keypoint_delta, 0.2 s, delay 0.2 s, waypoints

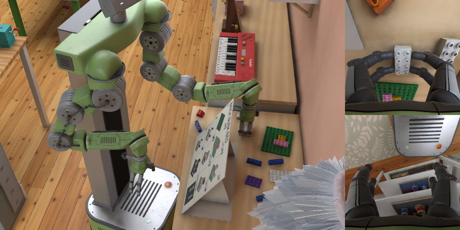R -162 1461 1155, 0 100 0, 40 0 92, 126, tips 18 -74 147, 18 74 147, -18 74 147, -18 -74 147. L 314 1381 1374, 0 100 0, 23 0 97, 32, tips 18 24 131, 18 -24 131, -18 -24 131, -18 24 131. Base. Camera 2109, -1 68 73, 100 2 0

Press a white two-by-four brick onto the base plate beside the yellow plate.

R501500500499500501499500501t500500500r500500500 L500501500495499480505499520t500491495i500515492m500516492r500484492 B500500500
